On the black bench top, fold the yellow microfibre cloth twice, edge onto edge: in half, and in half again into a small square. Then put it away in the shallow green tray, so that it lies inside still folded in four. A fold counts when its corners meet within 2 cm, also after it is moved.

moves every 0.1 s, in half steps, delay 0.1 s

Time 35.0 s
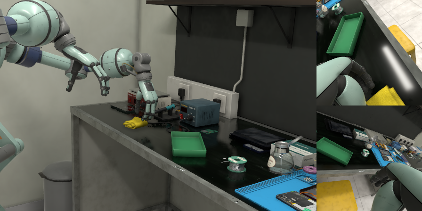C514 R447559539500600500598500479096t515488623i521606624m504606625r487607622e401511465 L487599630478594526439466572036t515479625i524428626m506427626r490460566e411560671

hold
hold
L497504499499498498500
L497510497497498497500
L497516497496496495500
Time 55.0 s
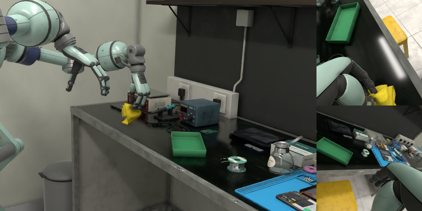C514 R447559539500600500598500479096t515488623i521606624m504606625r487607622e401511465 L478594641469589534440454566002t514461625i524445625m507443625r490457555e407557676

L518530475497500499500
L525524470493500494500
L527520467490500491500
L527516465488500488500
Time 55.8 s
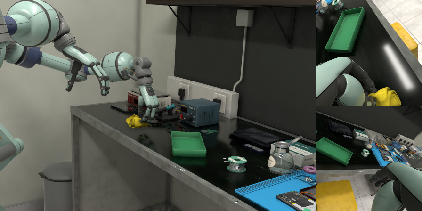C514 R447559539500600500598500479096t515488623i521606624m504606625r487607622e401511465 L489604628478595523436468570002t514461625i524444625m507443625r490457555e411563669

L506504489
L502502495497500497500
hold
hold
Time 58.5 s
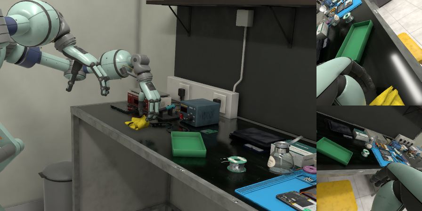C514 R447559539500600500598500479096t515488623i521606624m504606625r487607622e401511465 L490597627488598514434481573031t515476624i523431625m506430625r490460566e406561675

L462492539491500493500
L465500536493500494500
L473500529
L482500518497500499500
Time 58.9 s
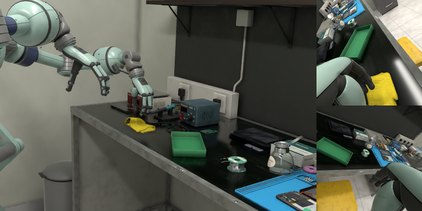C514 R447559539500600500598500479096t515488623i521606624m504606625r487607622e401511465 L483596634493599509433489574031t515476624i523431625m506430625r490460566e397558684

L490500508
hold
L496498502
hold
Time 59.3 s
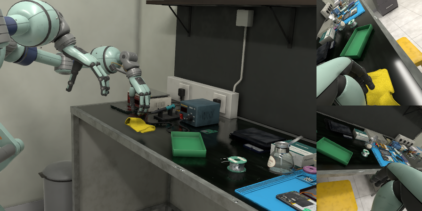C514 R448559539500600500598500479096t515488623i521606624m504606625r487607622e401511465 L482596636493599508433489574031t515476624i523431625m506430625r490460566e396558684

L496500500499500498500t500503500i500496500m500497500
L493502499499504498500t500505500i500494500m500495500
L490506498497510499500
L484510494495520498500i500497500
L481514491494526496500
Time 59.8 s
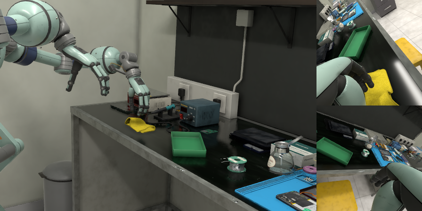C514 R448559539500600500598500479096t515488623i521606624m504606625r487607622e401511465 L481597635494600507437491577040t515481624i523426625m506426625r490460566e395558685

L478516489494528496500
L478518489494526496500
L484522492495520498500
L490522496497514497500
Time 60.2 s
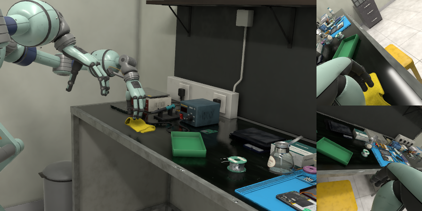C514 R448559539500600500598500479096t515488623i521606624m504606625r487607622e401511465 L478601633498600504453496588041t515481624i524425625m506425625r490460566e393560685

L493524499
L494522500
L496522502
L496518502
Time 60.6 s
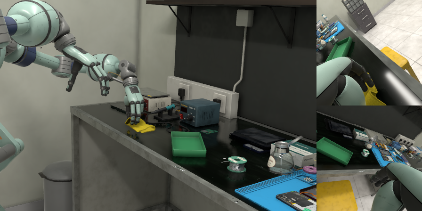C514 R448559539500600500598500479096t515488623i521606624m504606625r487607622e401511465 L477606632499600503457497590041t515481624i524425625m506425625r490460566e393562685

L496514502
L496508502500500500500
hold
Lm500499501
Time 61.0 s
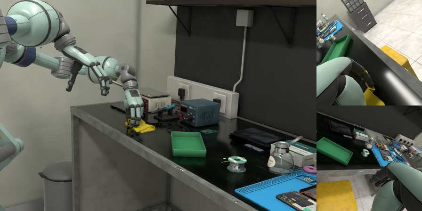C514 R447559539500600500598500479096t515488623i521606624m504606625r487607622e401511465 L477609632499600503457497590041t515481624i524425625m506425625r490460566e392563684

Lt500501501
hold
Lt500504501i500497500m500496501
Lt500508500i500494500m500491501
Lt499512499i500491500m500486500
Lt500516499i500490500m500482500
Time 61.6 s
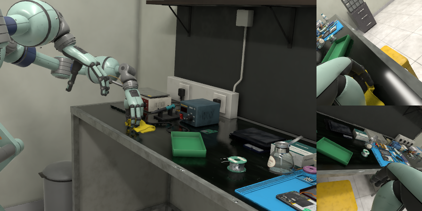C514 R447559539500600500598500479096t515488623i521606624m504606625r487607622e401511465 L477609632499600503457497590055t515488625i524419625m506419625r490460566e392563684

Li500489500m500481499
Lt500505500m500485499
Lm500490499
hold
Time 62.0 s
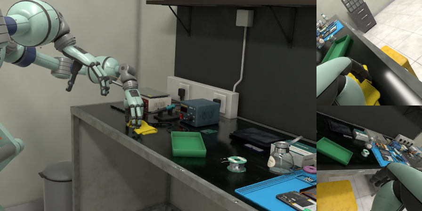C514 R447559539500600500598500479096t515488623i521606624m504606625r487607622e401511465 L477609632499600503457497590080t515499624i524408625m506401624r490460566e392563684

Lm500499501
L495500504m500502501
L493500509m500504501
L492500512m500505501
L492500512m500506501
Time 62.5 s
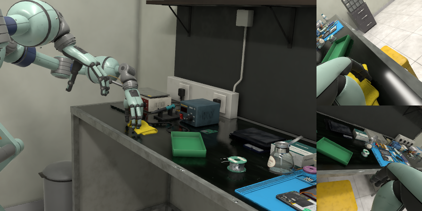C514 R447559539500600500598500479096t515488623i521606624m504606625r487607622e401511465 L476609633499600503457497590079t515499624i524408625m506401624r490460566e392562685

L492502512m500506501
L492502512m500506501
L494502511m500505501
L493502509m500505501
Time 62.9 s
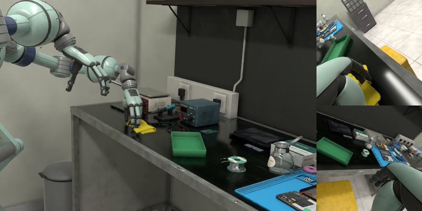C514 R447559539500600500598500479096t515488623i521606624m504606625r487607622e401511465 L476609635499600503457497590076t515499624i524408625m506407625r490460566e391561686

hold
L495500504
L495494504
L497486503m500501500
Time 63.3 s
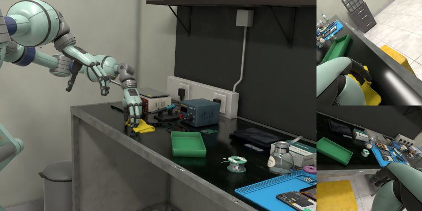C514 R447559539500600500598500479096t515488623i521606624m504606625r487607622e401511465 L475608636499600503457497590075t515499624i524408625m506410626r490460566e390561686

L499476503501498502500
L505466502503494501500m500499499
L515458505503486501500m500498499
L522454506504482500500
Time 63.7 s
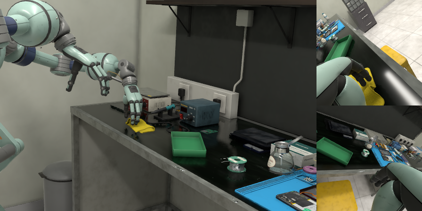C514 R448559539500600500598500479096t515488623i521606624m504606625r487607622e401511465 L476603636498600504455496589075t515499624i524408625m506410625r490460566e392559686

L520462507504482500500
L512474504503488501500
L505488502
L500496500500498500500
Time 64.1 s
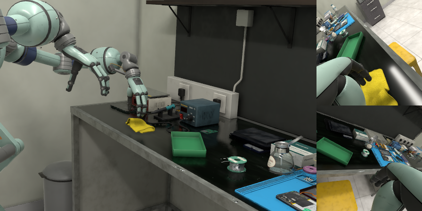C514 R448559539500600500598500479096t515488623i521606624m504606625r487607622e401511465 L480596637496600506446493584075t515499624i524408625m506409625r490460566e394558685

L496500502
hold
hold
L494502496498502501500t500499500i500501500m500501500
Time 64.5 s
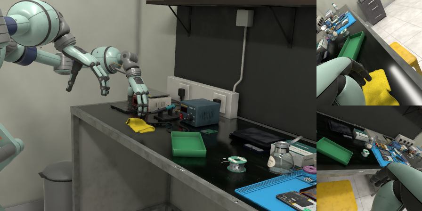C514 R448559539500600500598500479096t515488623i521606624m504606625r487607622e401511465 L481596637496600506445493583075t515498624i524408625m506409625r490460566e394558685

L490506491496506502500t500495500i500504500m500504500
L486512482492512501500t501493500i500503500m500503500r500500499
L483516475488516503500t501479499i500510500m500510499r500500497
L480518472487518505500t500499500i500502500m500501500r500501500
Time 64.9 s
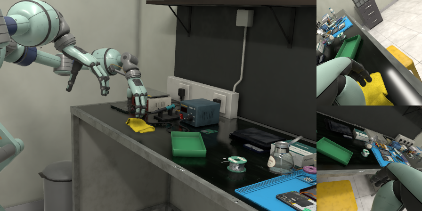C514 R448559539500600500598500479096t515488623i521606624m504606625r487607622e401511465 L479599633495600501452497588061t515489624i524413625m506414625r490460565e395560684

L480520472487518505500r500500501
L484522476488514503500
L487524484492510501500t500504500
L492524492
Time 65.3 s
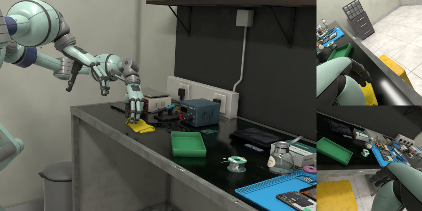C514 R448559539500600500598500479096t515488623i521606624m504606625r487607622e401511465 L476604628492599494462502592065t515493624i524413625m506413625r490460566e395564682

L495522498
L496522502500500500500
L496520502e516510482
L496514502
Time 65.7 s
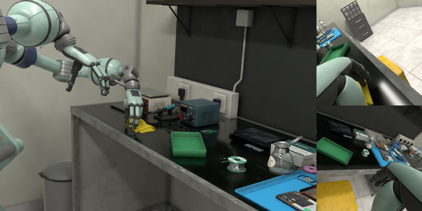C514 R448559539500600500598500479096t515488623i521606624m504606625r487607622e401511465 L475609627491599494463503593066t515493624i524413625m506413625r490460566e395566681

L496506502
L496504502
hold
Lt500501500
hold
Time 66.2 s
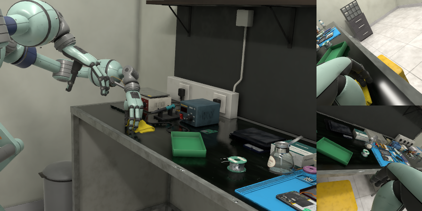C514 R447559539500600500598500479096t515488623i521606624m504606625r487607622e401511465 L476609627492599494463503593066t515494624i524413625m506412625r490460566e395566681

Lt500502500i500498500m500499501
Lt500506500i500495500m500495501
Lt500511500i500492500m500490500
L497502503500498500500t500515499i500490500m500485499
L495502504500496500500t500516497m500483499
L495502504500494500500t500514496i500494500m500484499
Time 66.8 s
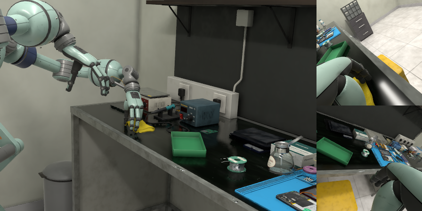C514 R448559539500600500598500479096t515488623i521606624m504606625r487607622e401511465 L475610627492599494461502592095t515509623i524402625m506397625r490460566e395565682

L496500506t501510496i500495500
L496498506498496501500t500505498i500496499
L496498506500496500500t500496502m499500500
L498500505500496500500t499493504i500499500m500505501
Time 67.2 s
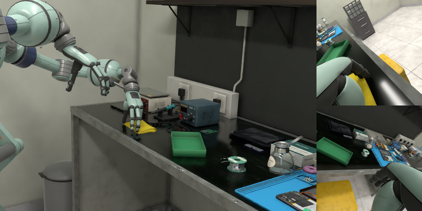C514 R448559539500600500598500479096t515488623i521606624m504606625r487607622e401511465 L475610628491599493459503591096t515517621i524397625m506387624r490460566e394565682

L497498503m500507501
L496498502500498500500m500508501
Lm500506500
L496494502m500505500
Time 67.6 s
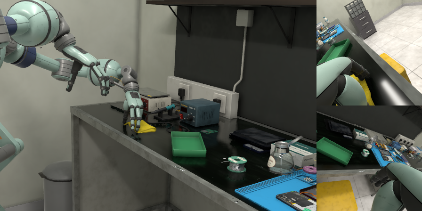C514 R448559539500600500598500479096t515488623i521606624m504606625r487607622e401511465 L475610629491599493457502590096t515511623i524396625m506395625r490460566e393565683

L496488502
L499480503
L500472506502498499500m500499500
L507466512507496497500m500498500
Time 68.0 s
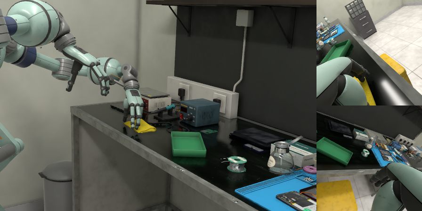C514 R448559539500600500598500479096t515488623i521606624m504606625r487607622e401511465 L476606629491599494457502590096t515511623i524396625m506398625r490460566e394563683

L516462517514494496500
L520460522516492496500
L523462523517490495500m500499500
L517470521514492496500
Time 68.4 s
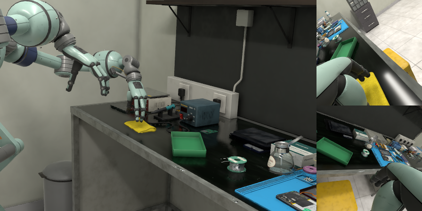C514 R448559539500600500598500479096t515488623i521606624m504606625r487607622e401511465 L480598634494600504452494588096t515511623i524396625m506396625r490460566e397560683

L512478514510494498500
L503488507
L499494503
hold
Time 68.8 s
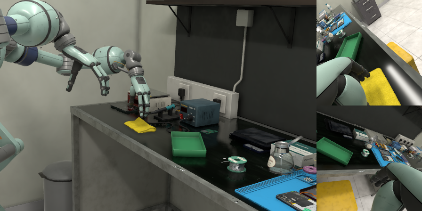C514 R448559539500600500598500479096t515488623i521606624m504606625r487607622e401511465 L482596636495599508450490586096t515511623i524396625m506396625r490460566e398559682

hold
L496500500502496499500t500496501i500502500m500502500
L495502498501488497500t500493501i500505500m500506500
L495502498499478498500t500490501i500508500m500509500
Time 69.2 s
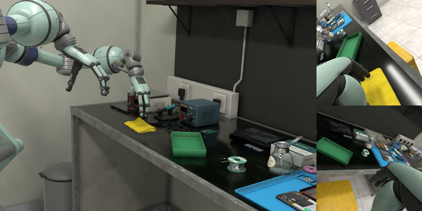C514 R448559539500600500598500479096t515488623i521606624m504606625r487607622e401511465 L482596635495599509447490584094t515508624i524399625m506398625r490460566e398558683

L494502496498472496500t500489500i500509500m500510500
L494502496498466496500i500510500m500510500
L494502496498464496500i500510500m500511500
L494502496498462496500t500498498i500510500m500511500
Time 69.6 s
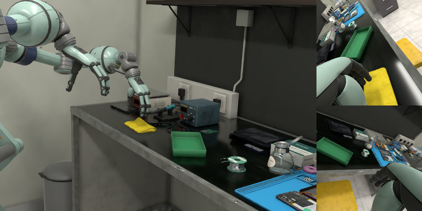C514 R448559539500600500598500479096t515488623i521606624m504606625r487607622e401511465 L482596634495600507429492570070t515496625i524412625m506411625r490460566e394557686

L493504494500462496500t500495500i500510500m500511500
L493504494500462496500t500492500i500511500m500511500
L493502494498462496500t500490500i500511500m500511500
L492502497498462496500t500489500i500511500m500511500
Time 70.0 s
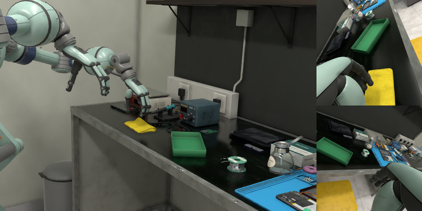C514 R448559539500600500598500479096t515488623i521606624m504606625r487607622e401511465 L481597632496600505412494548048t515488624i524425625m506426625r490460566e391557687

L494502496498462496500t500489500i500505500m500505500
L494504496498462496500t500490500i500505500m500504500
L493504494500462496500t500498500i500502500
L493502494500462496500t501486497i499510498m500510497r500500498
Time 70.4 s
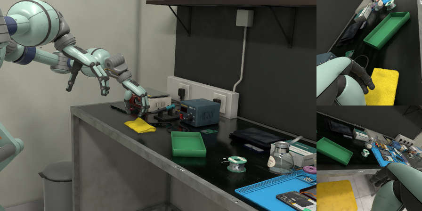C514 R448559539500600500598500479096t515488623i521606624m504606625r487607622e401511465 L480598631498600504402497522030t515477624i524433625m506433625r490460566e391558687

L493502494498464496500t500499500i500501500m500501500r500501500
L493504494498462496500t500498501r500500501
L493504494500462496500t501492498i500503499m500502499r500500499
L493504494500462496500t500501500i500499500m500499500r500499500
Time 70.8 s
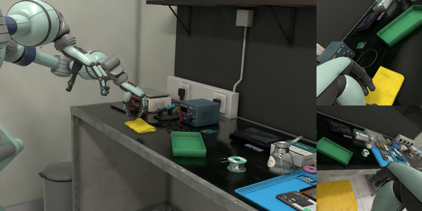C514 R448559539500600500598500479096t515488623i521606624m504606625r487607622e401511465 L480599630500600502400500495021t515471624i523436625m506435625r490460566e393562684

L493502494498464496500t500501501m500498501
L493502494498464496500r500500501e529528466
L493502494500464496500
L494504496500466496500
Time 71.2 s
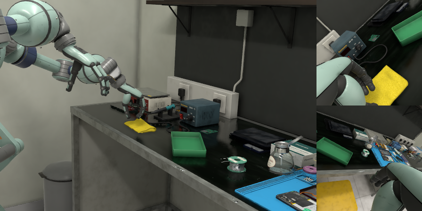C514 R448559539500600500598500479096t515488623i521606624m504606625r487607622e401511465 L479600628502600502405503468024t515473625i523434625m506434625r490460566e396566680

L494510496499470498500
L495514498499480498500
L496518500500490500500
L496524500500496500500
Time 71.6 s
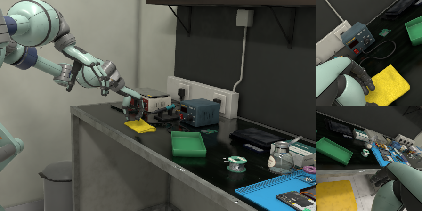C514 R448559539500600500598500479096t515488623i521606624m504606625r487607622e401511465 L478603628503600502411503454024t515472625i523434625m506434625r490460566e397570677

L498524501
L498524501
L496522502
L496518502
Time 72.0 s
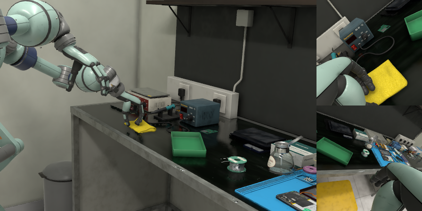C514 R448559539500600500598500479096t515488623i521606624m504606625r487607622e401511465 L478608627503600502411503454024t515472625i523434625m506433625r490460566e396572677

L496510502
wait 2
Li500499501
hold
L496504502t500496499i500500501m500501500
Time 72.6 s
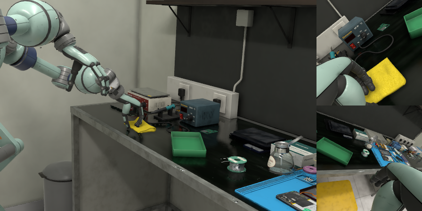C514 R447559539500600500598500479096t515488623i521606624m504606625r487607622e401511465 L478609627504600502411504454023t515472625i523434626m506434625r490460566e396573677

Lt500493499i500504500m500505500
Lt500494500i500506500
Li500506500m500504500
Lt500497500i500506500m500504500
Lt500495500i500506500m500504501
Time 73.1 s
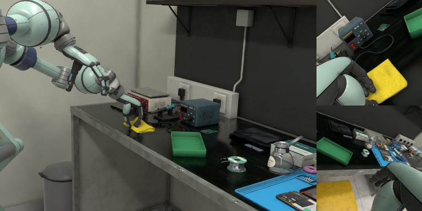C514 R447559539500600500598500479096t515488623i521606624m504606625r487607622e401511465 L479609628504600502412504454011t515466625i523441626m506439625r490460566e396573677

Li500506500m500504501
Lt500495500i500506500m500504500
Lt500495500i500506500m500505500
Lt500494500i500507499m500505500
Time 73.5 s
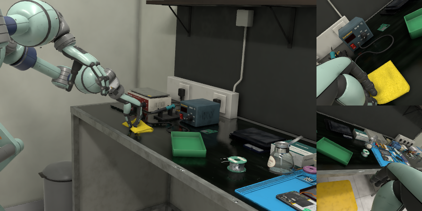C514 R447559539500600500598500479096t515488623i521606624m504606625r487607622e401511465 L479609628504600502412504454002t515462625i524447626m506444625r490460566e396573677

Lt500492499m500505500
Lt500495499i500503499m500506500
Lt500494498i499501500m500502499
Lt501488496i498504498m499504497r500500499
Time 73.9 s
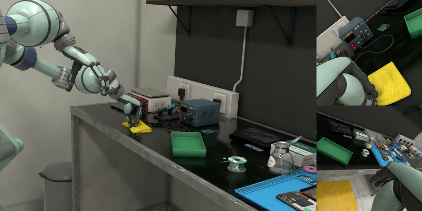C514 R447559539500600500598500479096t515488623i521606624m504606625r487607622e401511465 L479609628504600502412504454000t515462626i524450625m507448626r490460566e396573677

Lt501482494i498507497m499506496r500500497
Lt502479493i498508497m499508496
Lt502480493r500500497
Li499502499r500500497
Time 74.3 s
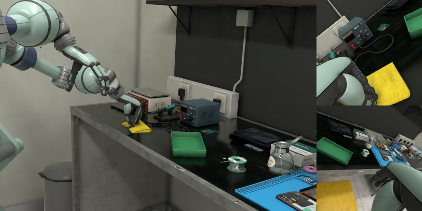C514 R447559539500600500598500479096t515488623i521606624m504606625r487607622e401511465 L479609628504600502411504454000t514460625i523456624m506447626r490460563e396573677

hold
Lr500500497
L496504502
L496498502r500499497
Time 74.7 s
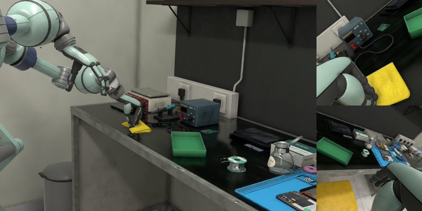C514 R447559539500600500598500479096t515488623i521606624m504606625r487607622e401511465 L479609628504600502411504454000t514460625i522456623m506447626r490459560e396573676

L496490502
L499474503r500499498
L499460503r500499498
L499452503
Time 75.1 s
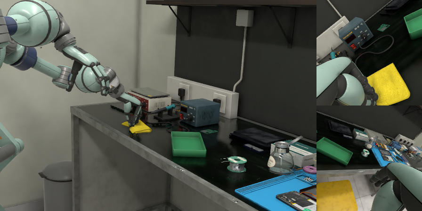C514 R448559539500600500598500479096t515488623i521606624m504606625r487607622e401511465 L479606628503600502411504454000t514460625i522456624m506447626r490458557e397571677

L498450501r500499499
L497442499498498505500
L492438497494498511500e535484481
L490432496493496514500
